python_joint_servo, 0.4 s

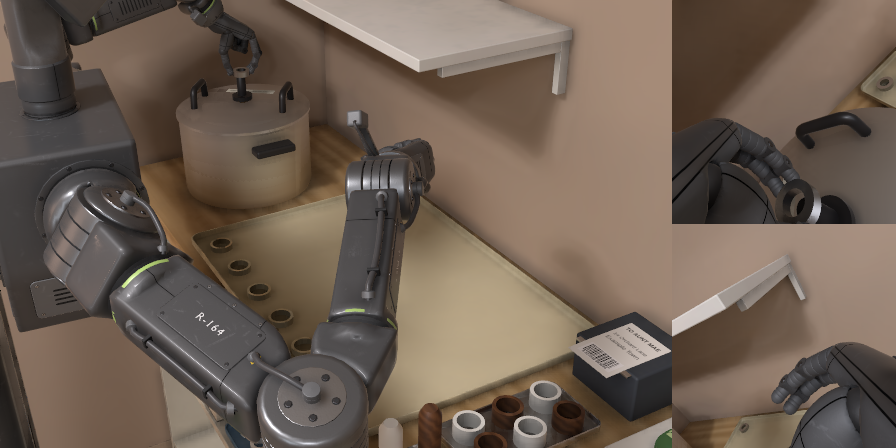R joints 55 66 -46 132 80 -34 85, 446 -76 342, -8 94 -34, 100 9 -1, 35, tips 13 15 104, 20 63 105, 6 63 105, -8 34 55, -18 33 50. L joints 85 96 -76 81 98 -63 -14, 440 609 245, 0 0 -100, -100 -3 0, 26, tips 12 -18 104, 20 -57 105, 5 -56 105, -8 -36 47, -18 -35 42. Torso joints 792. Base. Camera 21 -1050 832, 30 82 -49, 93 -36 -3
right.servo_j([0.958, 1.150, -0.799, 2.305, 1.399, -0.592, 1.483])
right.gripper.move(0.035)
right.move_thumb(0.013, 0.015, 0.104)
right.move_index(0.020, 0.063, 0.105)
right.move_middle(0.006, 0.063, 0.105)
right.move_ring(-0.008, 0.034, 0.055)
right.move_little(-0.018, 0.033, 0.050)
left.servo_j([1.478, 1.669, -1.326, 1.419, 1.707, -1.094, -0.251])
left.gripper.move(0.026)
left.move_thumb(0.012, -0.018, 0.104)
left.move_index(0.020, -0.057, 0.105)
left.move_middle(0.005, -0.056, 0.105)
left.move_ring(-0.008, -0.036, 0.047)
left.move_little(-0.018, -0.035, 0.042)
torso.move(0.792)
base.move(0.000, 0.000, 0.000)

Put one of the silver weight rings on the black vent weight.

right.servo_j([0.958, 1.150, -0.799, 2.305, 1.400, -0.592, 1.482])
right.move_thumb(0.013, 0.016, 0.104)
right.move_index(0.020, 0.064, 0.105)
right.move_middle(0.006, 0.064, 0.106)
right.move_little(-0.018, 0.033, 0.049)
left.servo_j([1.426, 1.683, -1.387, 1.435, 1.740, -0.984, -0.266])
left.gripper.move(0.010)
left.move_thumb(0.012, -0.031, 0.102)
left.move_index(0.019, -0.049, 0.103)
left.move_middle(0.005, -0.050, 0.103)
left.move_ring(-0.008, -0.035, 0.048)
